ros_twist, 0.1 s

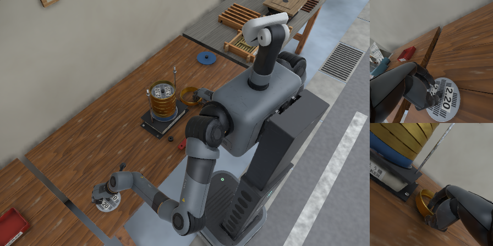R 474 -168 29, 37 3 -93, 92 13 37, 16, tips 18 33 122, 25 65 124, 6 65 124, -14 66 120. L 325 553 52, 1 0 -100, -60 -80 0, 27, tips 17 -25 124, 26 -69 124, 6 -68 125, -15 -69 121. Base. Camera -253 583 1274, 43 -38 -82, -66 -75 0

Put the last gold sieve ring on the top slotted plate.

right_twist: {linear: {x: -0.004, y: -0.009, z: -0.016}, angular: {x: 0.00, y: 0.00, z: 0.00}}
right_gripper: {position: 0.017}
right_thumb: {thumb_x: -0.006, thumb_y: -0.077, thumb_z: 0.022}
right_index: {index_x: -0.001, index_y: 0.036, index_z: 0.018}
right_middle: {middle_x: 0.000, middle_y: 0.022, middle_z: 0.007}
right_ring: {ring_x: 0.000, ring_y: 0.000, ring_z: 0.000}
left_twist: {linear: {x: 0.000, y: 0.000, z: 0.000}, angular: {x: 0.00, y: 0.00, z: 0.00}}
left_gripper: {position: 0.026}
left_thumb: {thumb_x: 0.000, thumb_y: 0.000, thumb_z: 0.000}
left_index: {index_x: 0.000, index_y: 0.000, index_z: 0.000}
left_middle: {middle_x: 0.000, middle_y: 0.000, middle_z: 0.000}
left_ring: {ring_x: 0.000, ring_y: 0.000, ring_z: 0.000}
cmd_vel: {linear: {x: 0.000, y: 0.000}, angular: {z: 0.00}}
